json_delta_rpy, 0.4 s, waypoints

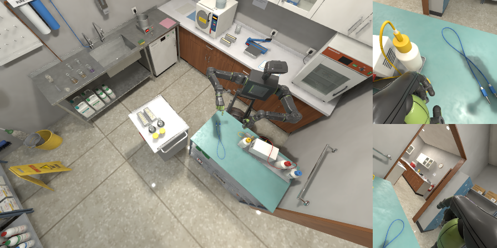R 503 -299 329, 51 24 -83, 75 35 56, 72, tips 15 -12 123, 15 106 123, 7 43 74, -10 40 66, -21 39 60. L 450 -37 155, -25 -57 -78, -84 -27 46, 11, tips 18 -28 107, 18 -65 108, 6 -43 74, -10 -40 66, -21 -39 60. Base. Camera 1235 -370 1513, -38 -14 -91, -37 93 1

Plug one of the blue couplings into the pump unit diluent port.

{"right": {"position": {"x": 0.6, "y": -1.4, "z": -1.0}, "rotation": {"roll": -0.1, "pitch": 0.1, "yaw": 0.0}, "grip": 0.74, "thumb": {"thumb_x": 0.0, "thumb_y": -0.1, "thumb_z": 0.0}, "index": {"index_x": 0.1, "index_y": -0.7, "index_z": 0.0}, "middle": {"middle_x": 0.0, "middle_y": 0.0, "middle_z": 0.1}, "ring": {"ring_x": -0.1, "ring_y": 0.5, "ring_z": -0.5}, "little": {"little_x": 0.5, "little_y": 0.1, "little_z": -0.8}}, "left": {"position": {"x": 9.6, "y": -48.7, "z": -0.4}, "rotation": {"roll": 1.4, "pitch": -9.9, "yaw": -23.1}, "thumb": {"thumb_x": -0.1, "thumb_y": 0.4, "thumb_z": 0.0}, "index": {"index_x": 0.2, "index_y": -0.2, "index_z": 0.2}, "middle": {"middle_x": 0.4, "middle_y": 0.0, "middle_z": -0.4}, "ring": {"ring_x": 0.0, "ring_y": 0.0, "ring_z": 0.1}, "little": {"little_x": 0.6, "little_y": 0.1, "little_z": -0.4}}, "base": {"forward": 0.2, "left": -0.1, "turn_left": 0.0}}
